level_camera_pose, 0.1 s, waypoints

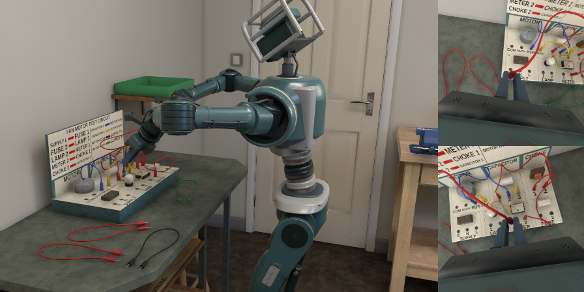R -245 472 1772, -54 82 19, 33 -1 95, 11. L -300 466 1484, -58 76 29, 45 1 89, 11. Base. Camera 701, 0 27 96, 100 -1 0
R439618693446582519533499595011 L425617621442576529545501589011 B500500500

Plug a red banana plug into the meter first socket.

R434621694446582521536500593000 L423616629441576529545501589000 B499500500
